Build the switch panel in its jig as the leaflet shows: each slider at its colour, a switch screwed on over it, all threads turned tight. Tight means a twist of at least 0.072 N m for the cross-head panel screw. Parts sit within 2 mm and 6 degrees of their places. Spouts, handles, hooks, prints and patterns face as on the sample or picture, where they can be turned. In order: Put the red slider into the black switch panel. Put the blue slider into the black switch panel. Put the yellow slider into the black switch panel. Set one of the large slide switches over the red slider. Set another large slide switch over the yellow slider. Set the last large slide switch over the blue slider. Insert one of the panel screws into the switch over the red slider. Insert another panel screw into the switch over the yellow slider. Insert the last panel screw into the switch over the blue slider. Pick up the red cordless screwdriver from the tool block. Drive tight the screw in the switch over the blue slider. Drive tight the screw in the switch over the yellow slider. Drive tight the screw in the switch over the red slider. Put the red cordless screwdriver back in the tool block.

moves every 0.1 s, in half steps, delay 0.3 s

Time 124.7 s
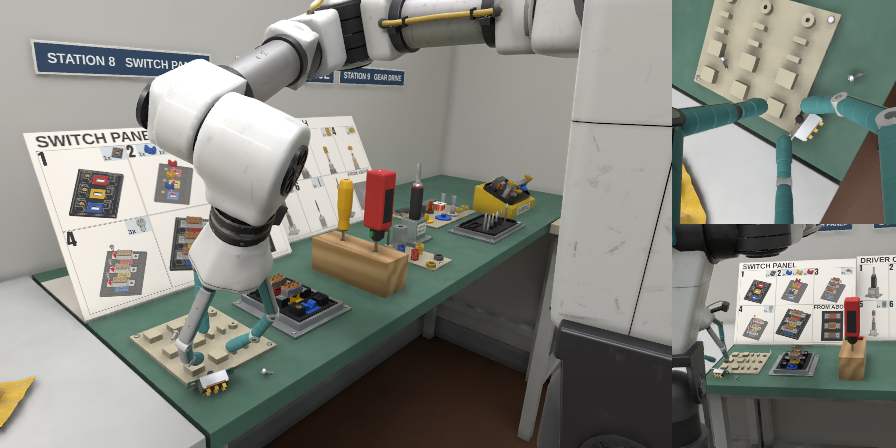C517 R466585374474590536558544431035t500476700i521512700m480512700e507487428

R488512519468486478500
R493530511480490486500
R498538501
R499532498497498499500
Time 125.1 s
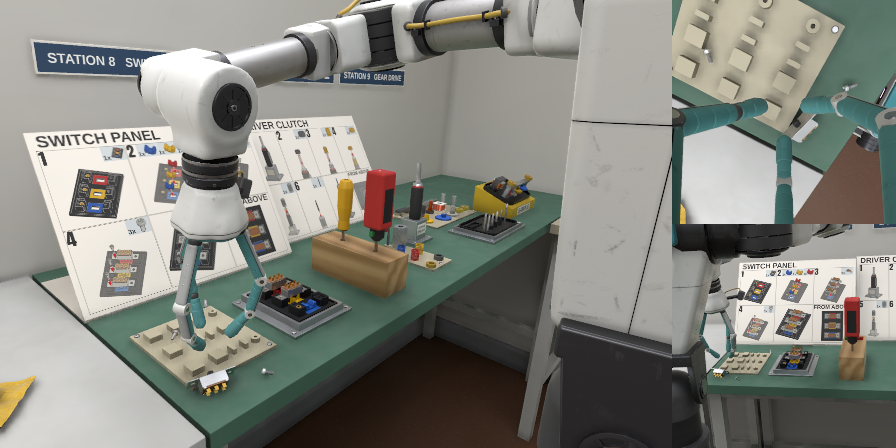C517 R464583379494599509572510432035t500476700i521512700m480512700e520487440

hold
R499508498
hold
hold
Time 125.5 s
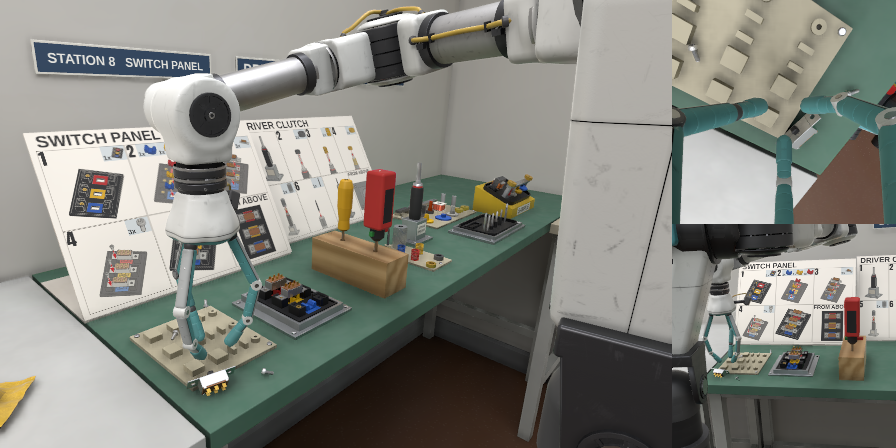C517 R463589380501600500575499434035t500476700i521512700m480512700e522493441

R501498497
hold
R501492497
R501482497
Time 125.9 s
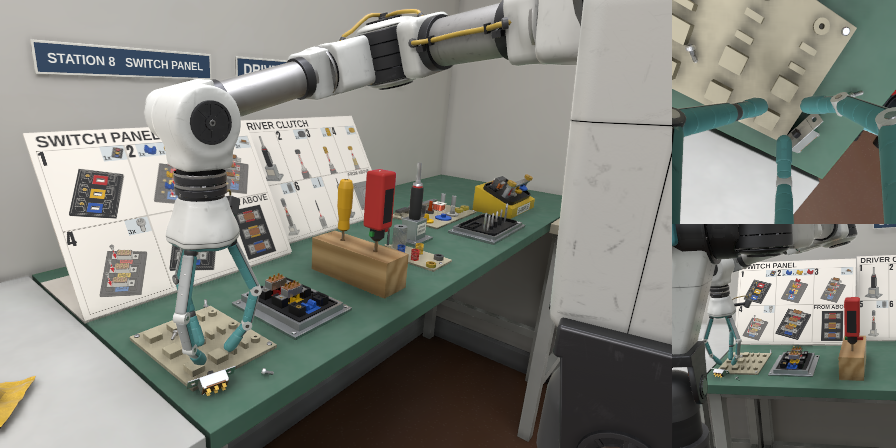C517 R463590380500600500575500434035t500476700i521512700m480512700e523493441

R501466497t500495500i504503500m496502500
R502448495503502503500t500493500i506504500m494504500
R507446485514506510500e490456495
R514460469529514519500e466450478
R520480456541520530500
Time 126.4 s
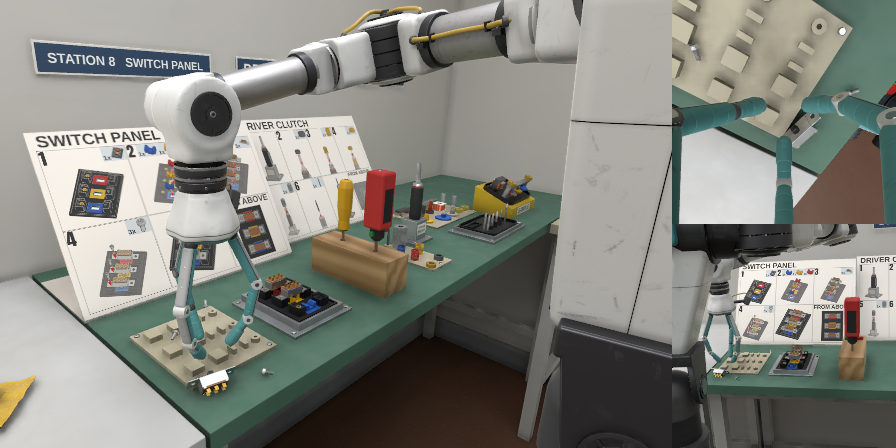C517 R463587380500600500575500434040t500473700i523513700m478513700e523492441

R523496447549524539500
R523506447550524543500
R521508447547522545500
R518518457537518537500
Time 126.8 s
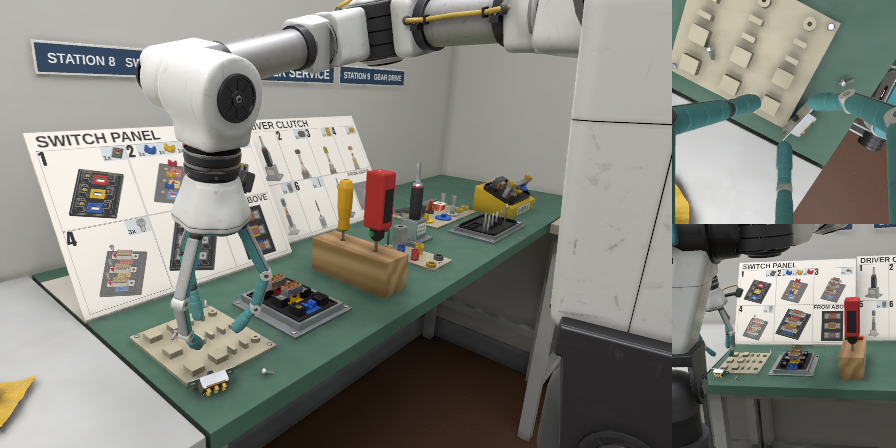C517 R465581376489598517569520430049t500469700i527516700m474516700e518485438

R512530470525512527500
R507540485514508516500
R504540494
R503528497
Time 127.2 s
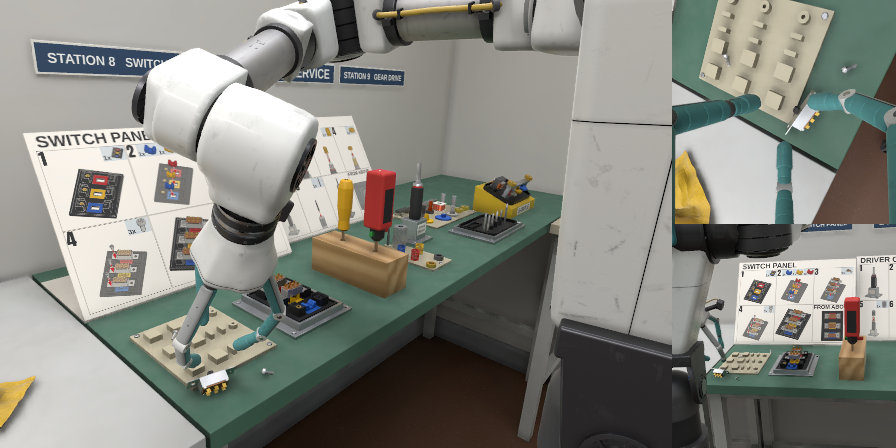C517 R467582370470585543551552432049t500469700i527516700m474516700e502484422

R501514497
hold
hold
hold
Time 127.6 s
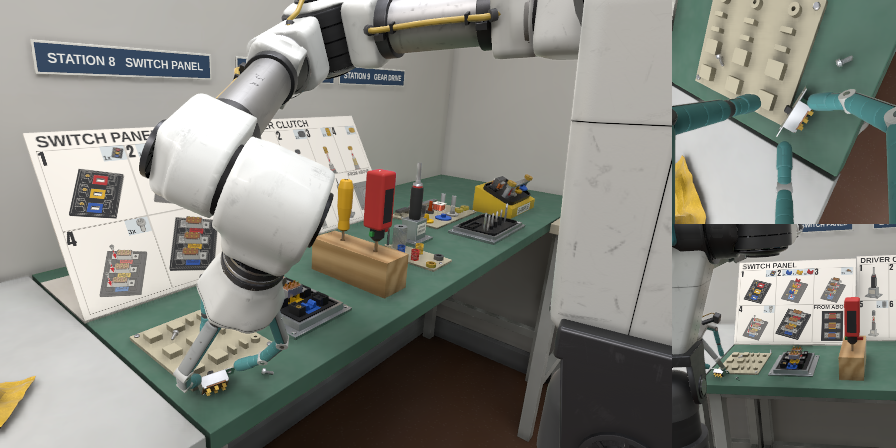C517 R468588369467582547547557433049t500469700i527516700m474516700e497490415

R498506501
R495512504e501500504
R494520507500498500500
R493522509
R493522509
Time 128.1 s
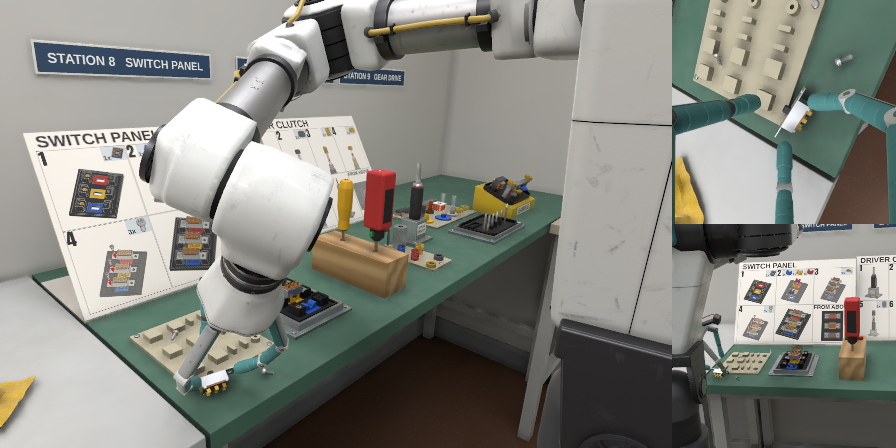C517 R467589370467582547547557433049t500469700i527516700m474516700e497491415

R495520508
hold
R498506501
hold
